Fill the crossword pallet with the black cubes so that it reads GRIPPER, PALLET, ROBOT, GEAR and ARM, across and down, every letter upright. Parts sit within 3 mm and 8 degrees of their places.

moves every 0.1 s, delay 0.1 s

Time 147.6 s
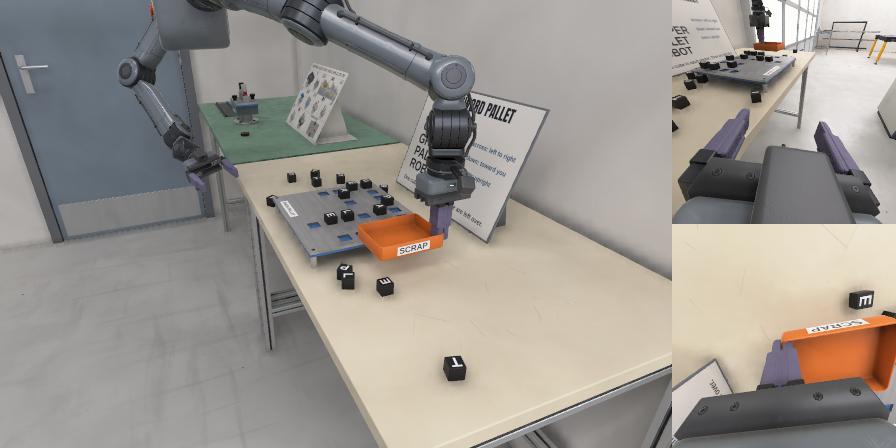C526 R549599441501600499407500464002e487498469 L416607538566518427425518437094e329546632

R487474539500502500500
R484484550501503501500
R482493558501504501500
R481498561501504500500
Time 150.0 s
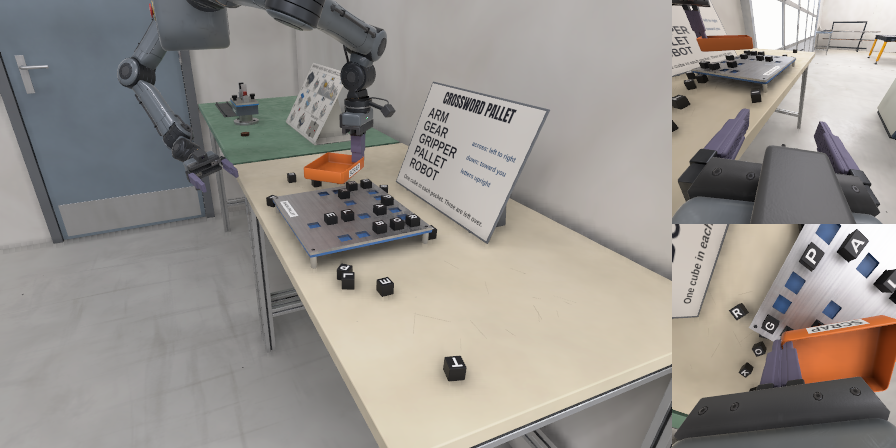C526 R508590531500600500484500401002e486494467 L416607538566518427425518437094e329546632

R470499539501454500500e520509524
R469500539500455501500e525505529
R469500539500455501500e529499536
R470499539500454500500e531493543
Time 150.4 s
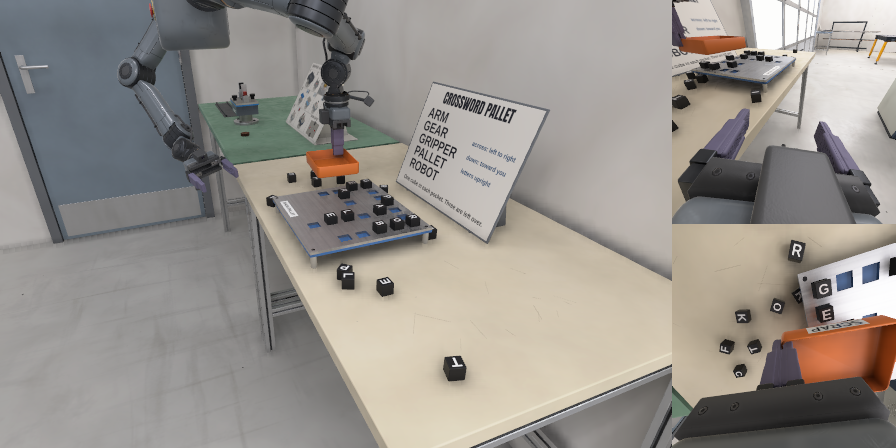C526 R496590547500600500545500410002e497496480 L416607538566518427425518437094e329546632

R470500538500454500500e531490551
R470500538500455501500e528490557
R470500538500455501500e522496559
R470499539500454500500e517499562
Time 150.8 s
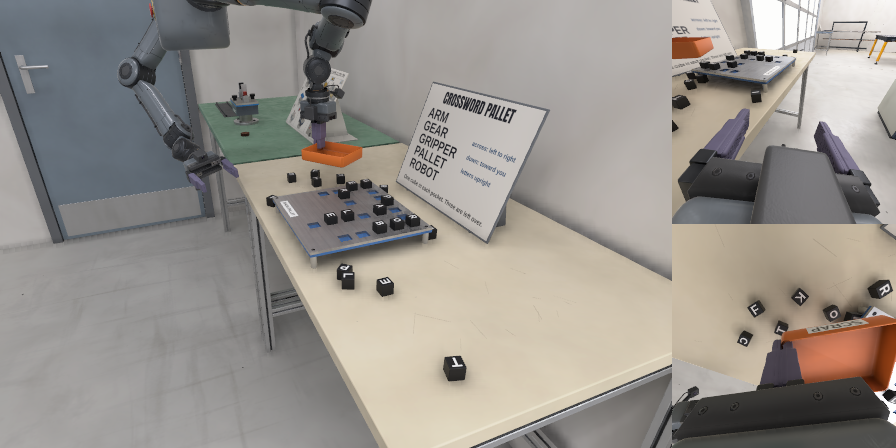C526 R483590564500600500592500462002e509493505 L416607538566518427425518437094e329546632

R469499539500454500500e513492569
R469500538500455500500e507493568
R470500538500454500500e500500564
R470500539501454501500e494502559
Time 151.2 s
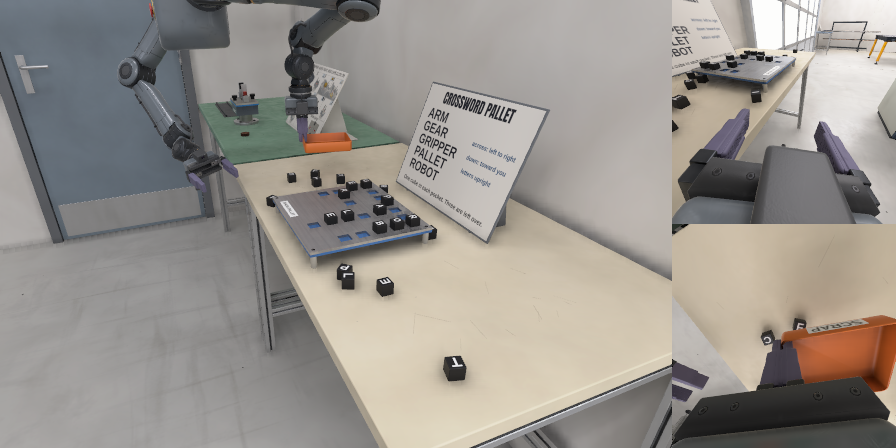C526 R467590584500600500591500541002e513492534 L416607538566518427425518437094e329546632

R470499539501454501500
R470499538500455500500
R470500538500455500500
R471500537501456500500
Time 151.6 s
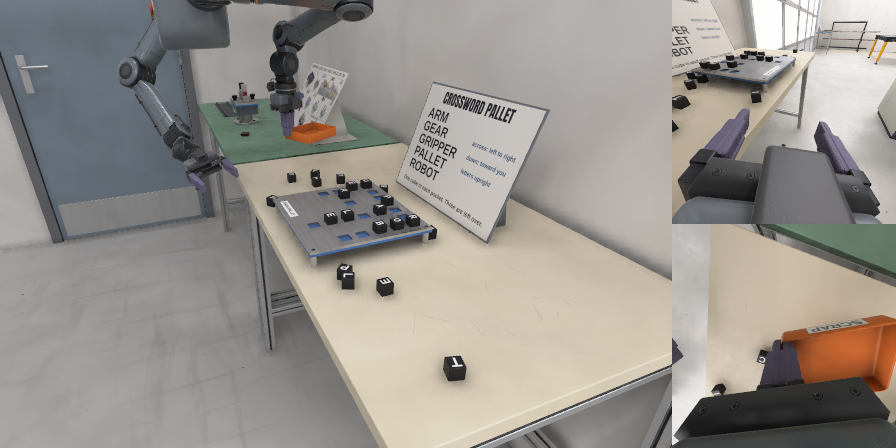C526 R456590599499600500550501586002e507492560 L416607538566518427425518437094e329546632

R473501534501459500500
R478510528501467500500
R484518520500476500500
R492513510500487500500
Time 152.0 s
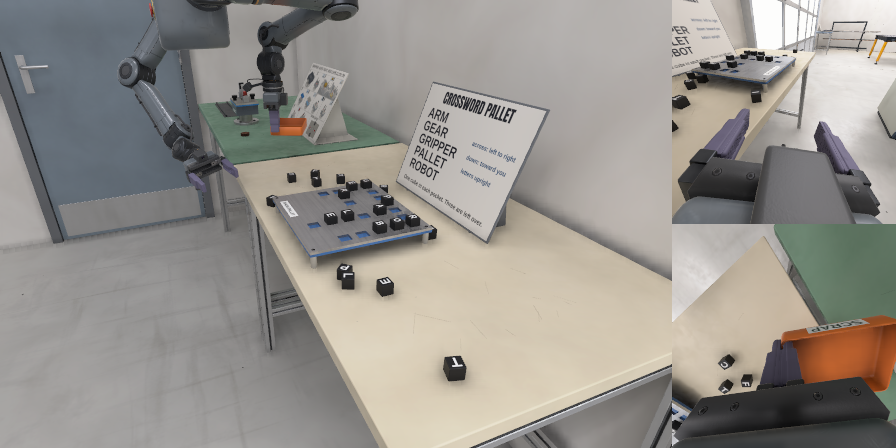C526 R445593613499600500496500600002e499494576 L416607538566518427425518437094e329546632

hold
R501500500
hold
B500501501
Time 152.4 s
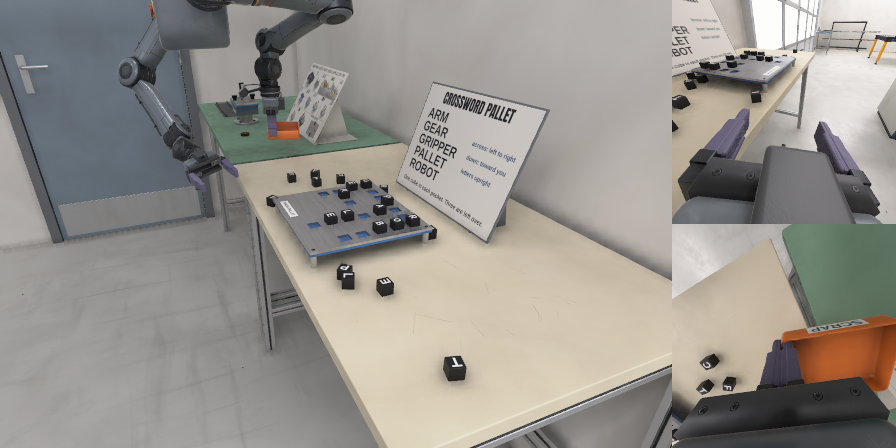C526 R444595614499600500488500599002e498494577 L416607538566517427425518437094e329546632

B501509511
R500499500501500499500 B502522528
R499499504 B503536544
B504545555
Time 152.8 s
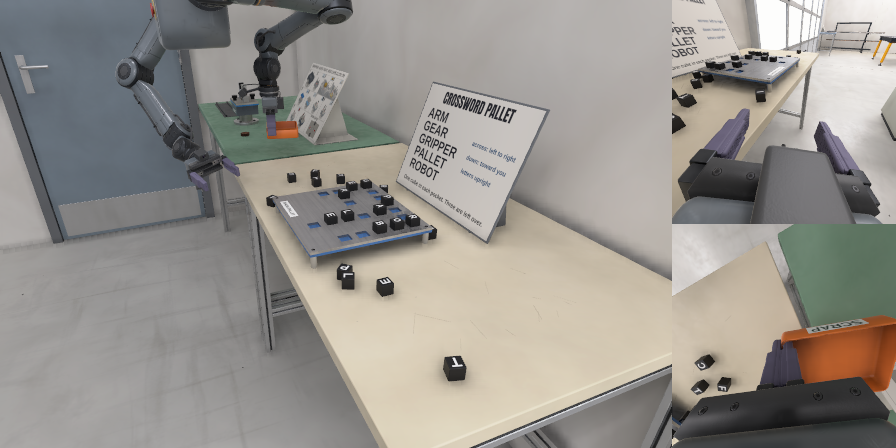C526 R440595622500600500483500599002e495494593 L417607544570517430428518433094e323546635

B504548559
B504544554
B503535543
B502521526
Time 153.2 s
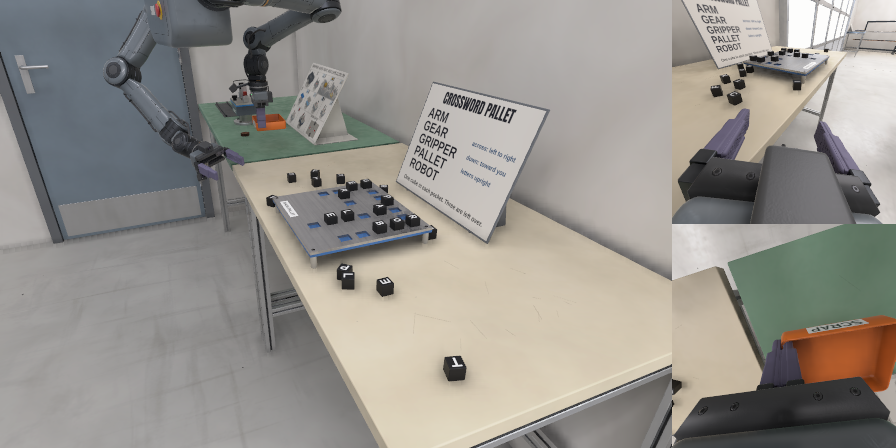C526 R426595650500600500466500594002e486494628 L416607569580518443441518422094e309546641

hold
hold
hold
hold
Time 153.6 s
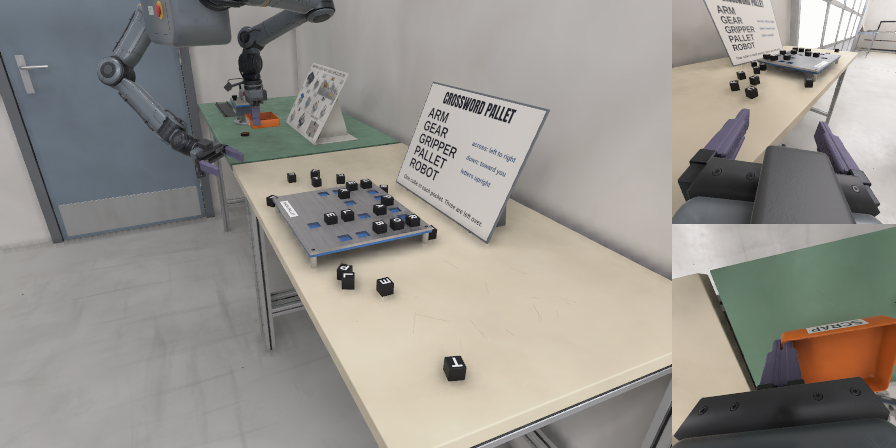C526 R423595653500600500464500593002e485494630 L416607571582517446443518420094e308546641

hold
hold
hold
R500523500
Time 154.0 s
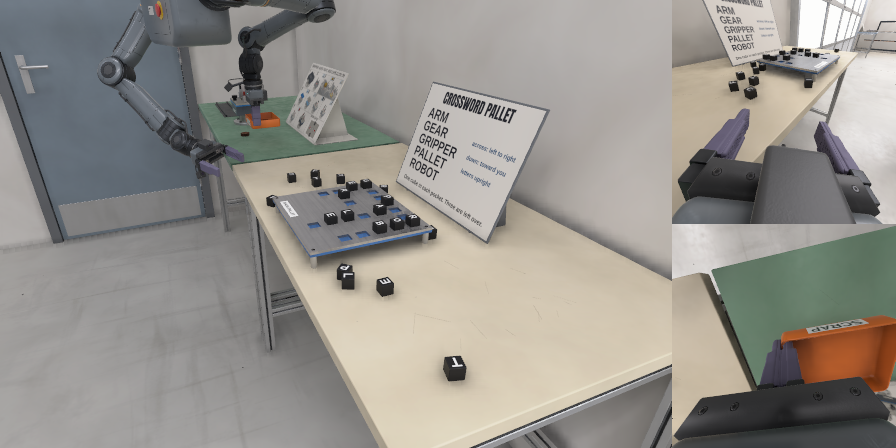C526 R423595653500600500464500593002e485494630 L416607572582518446443518420094e308546641

R499544500
R497544499
R498535499
R499523500
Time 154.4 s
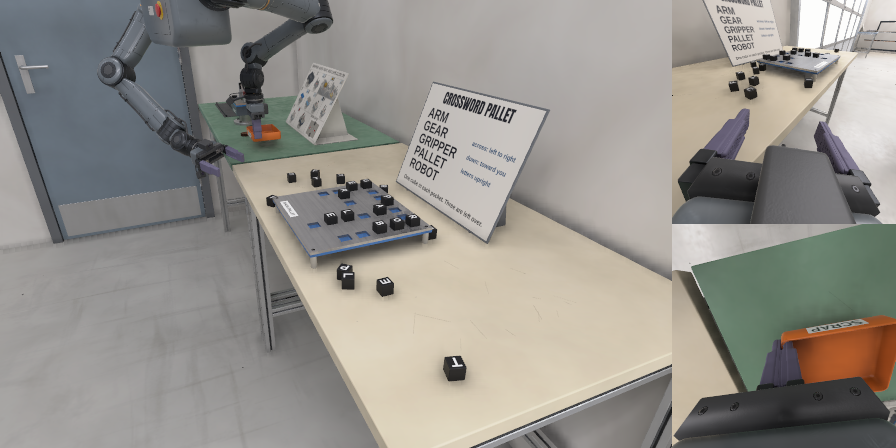C526 R422613653500600500464500593002e481505630 L416607572582518446443518420094e308546641

R499513500500499500520
R499506500
hold
hold
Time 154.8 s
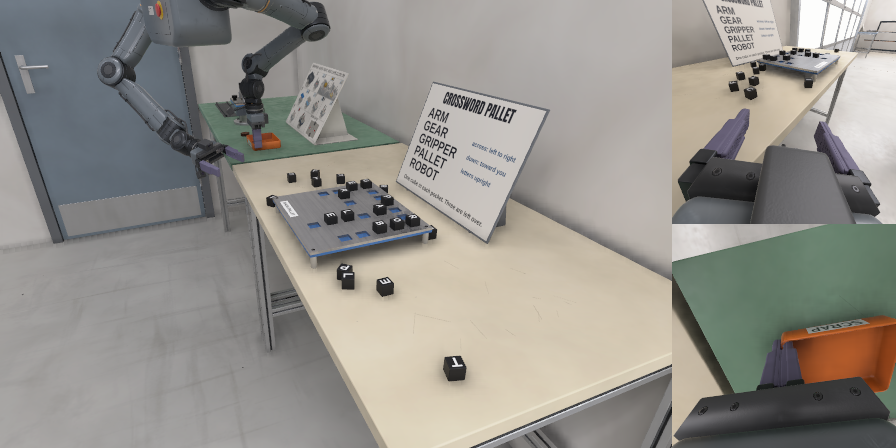C526 R422616653500600500463500593002e480507630 L416607572582518446443518420094e308546641

hold
hold
hold
hold
R501499500
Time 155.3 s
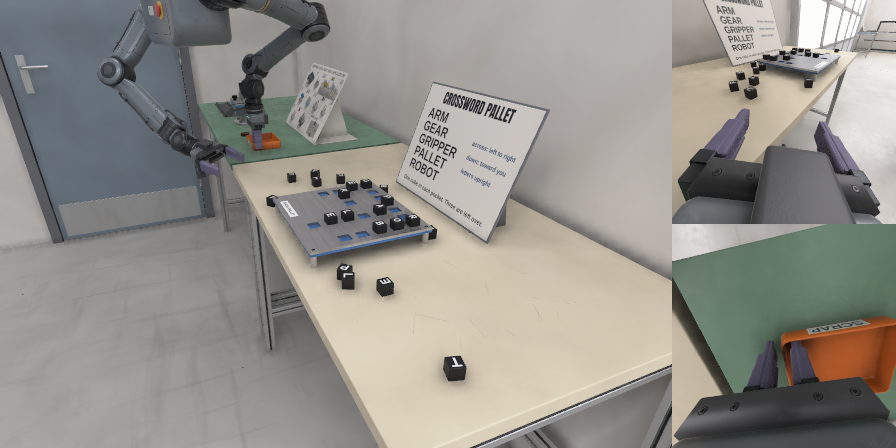C526 R422617653500600500463500593022e480508630 L416607572582518446443518420094e308546641

R500493500
R500485500
R500476500
R500469499
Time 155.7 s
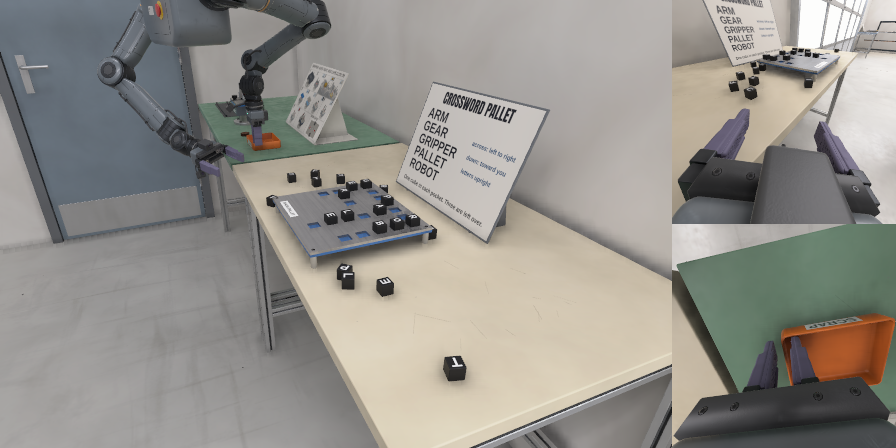C526 R422610653500600500463500593022e482504631 L416607572582518446443518420094e308546641

R500468500
R501472500
R500484500
R500495500
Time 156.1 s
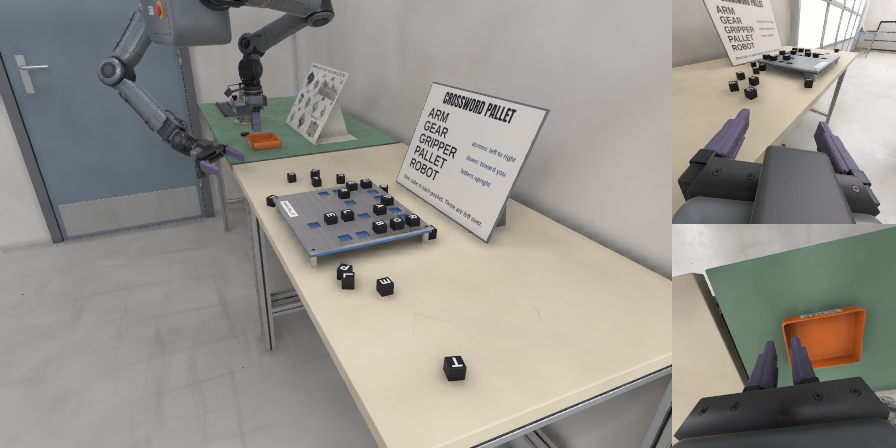C526 R422599653500600500463500593022e484496631 L416607572582517446443518420094e308546641

hold
hold
R508501490500506500516
R517502478500513500500
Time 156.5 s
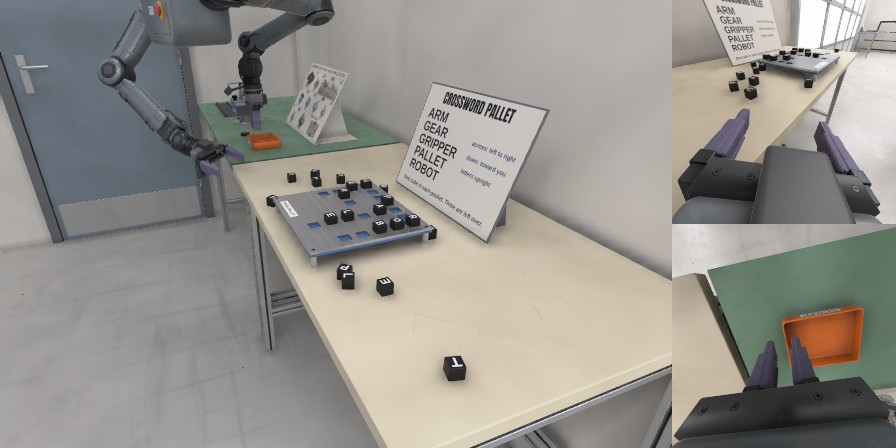C526 R423599651500600500466500594022e485496630 L415607572582518446443518420094e308546641

R527503467500520500500
R534504460500525500500
R538504455500527500500
R539504452500528500500
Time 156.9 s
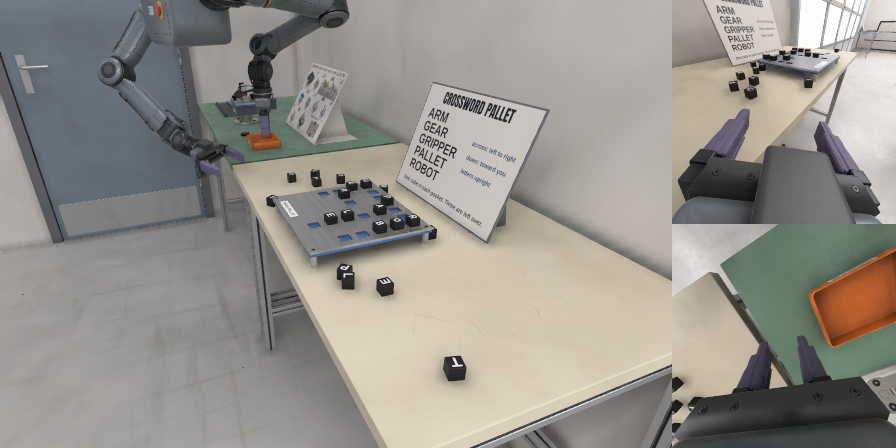C526 R438600634500600500502500600038e500498613 L416607572582518446443518420094e308546641

R540505451500529500500
R540505452499530500500
R540504452499529500500
R540504452500529500500
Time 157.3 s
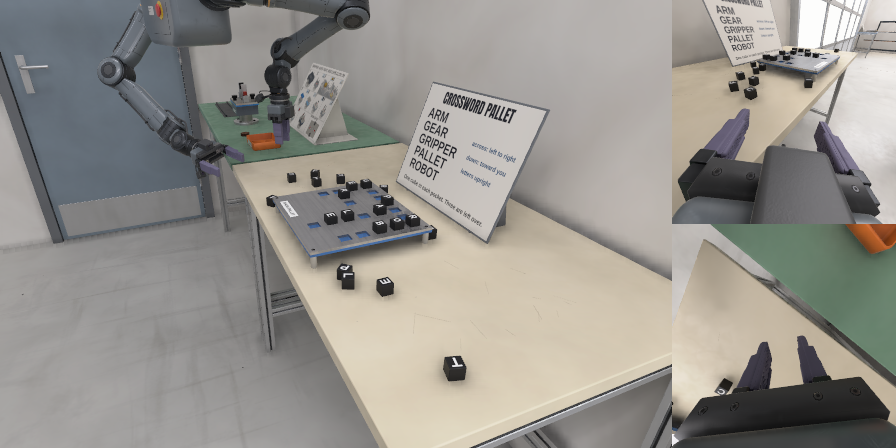C526 R455602612500600500546500589038e513497581 L416607572582518446443518420094e308546641

R539505452500529500500
R539505452500529500500e496487414
R539504453500529500500
R539504454500528500500
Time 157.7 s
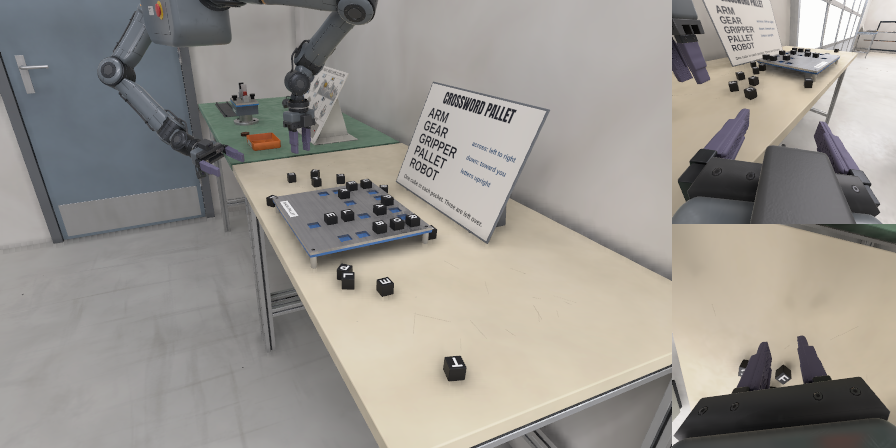C526 R473604591500600500580500560038e511491542 L416607572582518445443518420094e308546641

R538504454500528500500e463500417
R539504453500529500500e455504424
R540505449499529499500
R541505450500529499500
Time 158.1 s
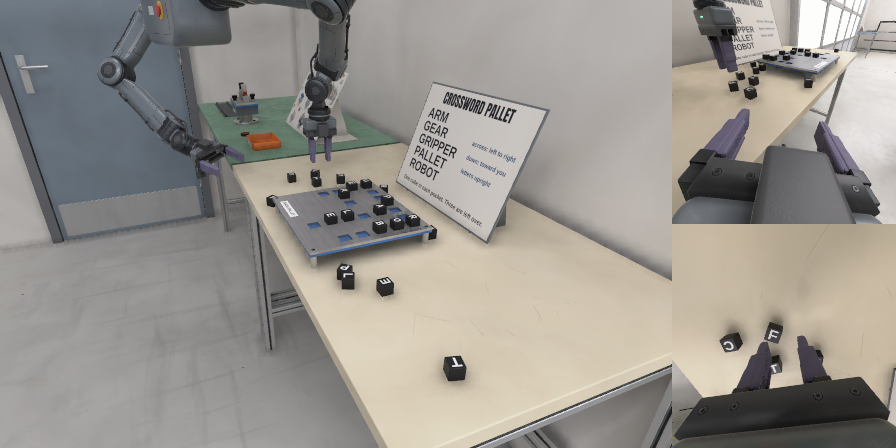C526 R490606569500600500598500519038e494490510 L415607572582518445443518420094e308546641

R540505454500528500500
R536505457500527500500
R529508465500522499500
R522511474500516499500
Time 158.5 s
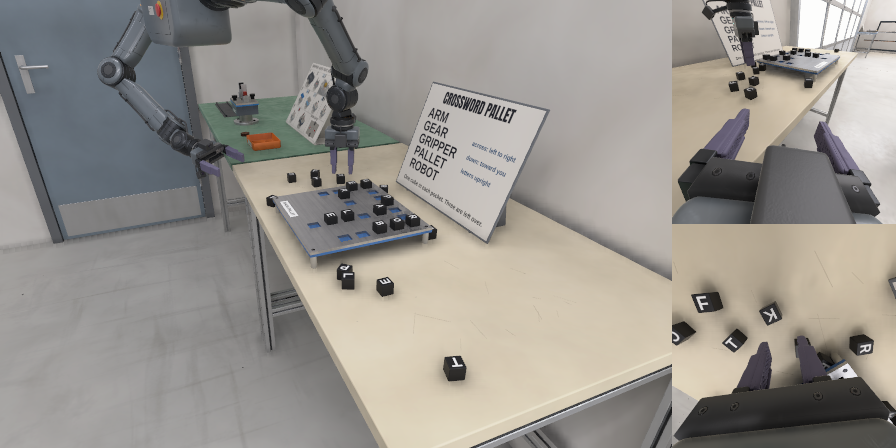C526 R505609550500600500598500479038e484487501 L416607572582518446443518420094e308546641

R512508487500509500500
R504503496
hold
hold
R499508500500497500500
